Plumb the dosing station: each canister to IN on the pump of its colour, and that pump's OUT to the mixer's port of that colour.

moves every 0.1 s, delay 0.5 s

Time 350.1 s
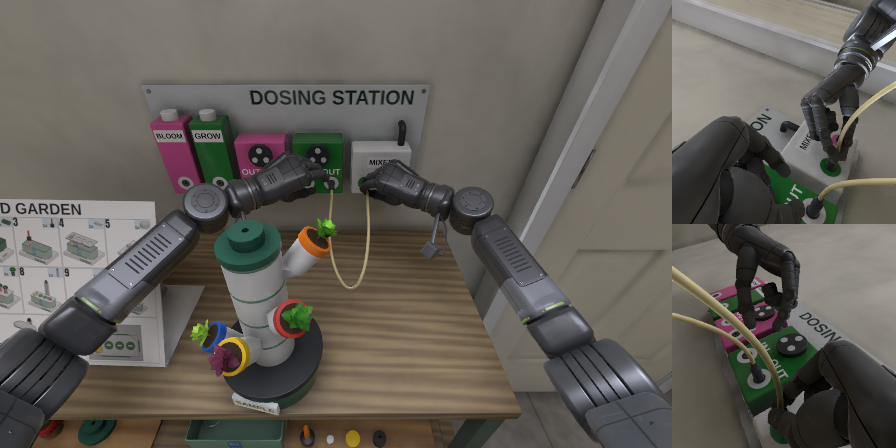C538 R515590396448551569429429499000t517541623i517552625m507545563r490543556l478542551e584599294 L489581386549549572431572498013t515473625i515433626m506456574r490460566l478461560e408592288 E500533

Rt499484502i497519502m500498508r500499505l501498507
Rt498483502i497521502m500500506
Rt498489501i499508501m500500502r500500502 L501499499
Rt499498500i500501500m500501501r500500502
Rt500503500i500497500r500500502
Rr500500502
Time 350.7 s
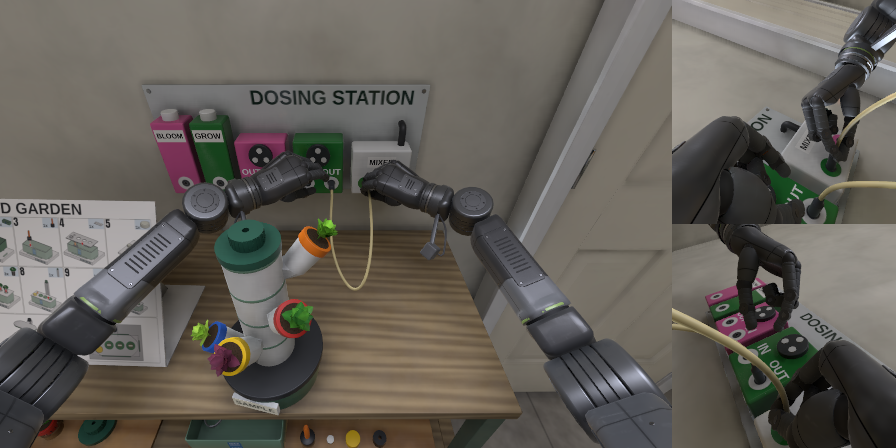C538 R515590396448551569429429499000t517540623i518550623m507543569r490541560l478540555e584599294 L489581386549549572431572498013t515473625i515433626m506456574r490460566l478461560e408592288 E500533

R501498498 L500497498
R504496495r500499501 L497493498501501504500e494488503
R507492491 L494488498501502508500
R510486486 L489480498501502512500
R511480481499500500500e524493492 L485477497501503516500
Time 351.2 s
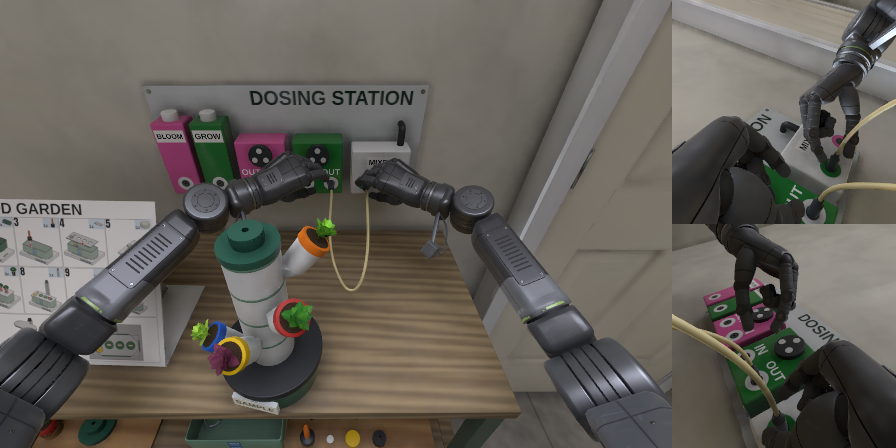C538 R515589396448550569429429498015t515526625i515567625m507543574r490541565l479539559e583598295 L489581387549549572431572498013t515473625i515433626m506456574r490460566l478461560e408592289 E500533

R509472473494500502500e532486491 L476477497501504520500
R505464466489500504500e536478491 L468480497500505523500
R499459461483499507500e536471492 L461483497500505524500
R495458460479499508500e532465495 L457484498501505525500
R492458460476499509500 L456488497501506525500
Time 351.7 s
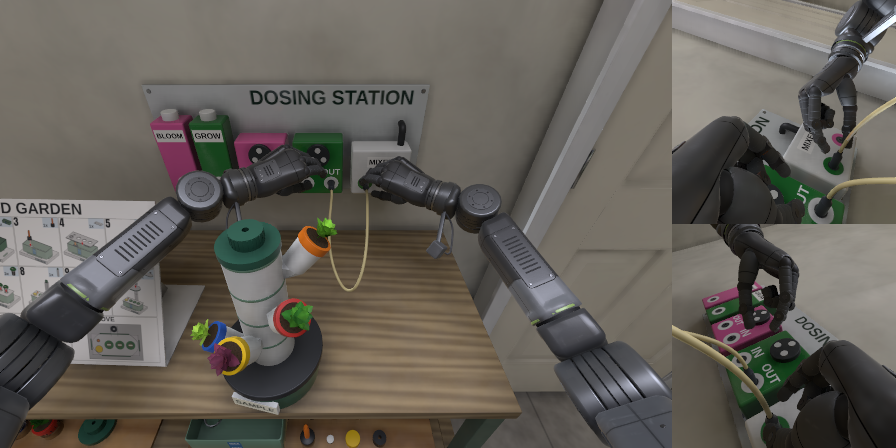C538 R518587393448550569429429498013t515527625i515566625m507543574r490540566l479539559e587598293 L487578386545553572424565500013t515473625i515433626m506456574r490460566l478461560e405585290 E500533

R492458460476499509500 L456488497500506525500
R492458459476499509500 L454490495500505525500
R492459459476499508500 L452491493501504524500e493473496
R491459460476499508500 L451494490502503522500e488478491
R490459460476499509500 L454496489502503520500
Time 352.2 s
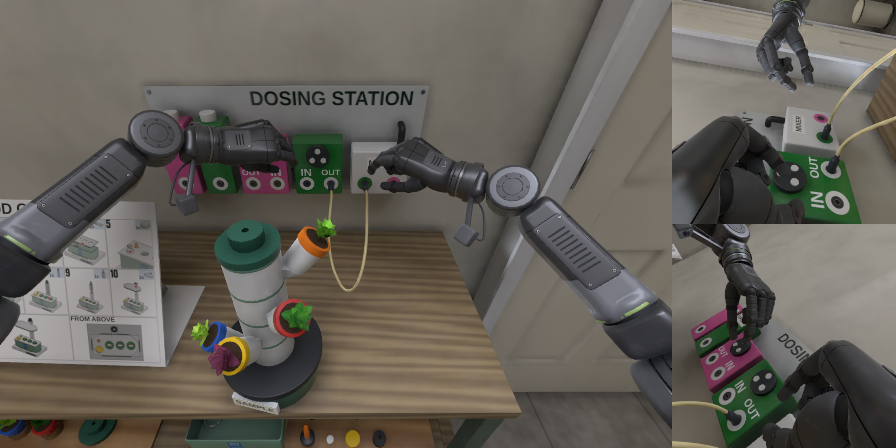C537 R519571377444560557434426513013t515527625i515566625m507543574r490540566l479539559e605587289 L470569385528567569406532507013t515473625i515433626m506456574r490460566l478461560e398567291 E500533

R488458461476500509500 L460499489501502516500
R486459463476501509500 L471500491501501512500
R483459464476502508500e497469505 L484499495
R480460465475503508500e494465506
R477460467475505507500e490463508
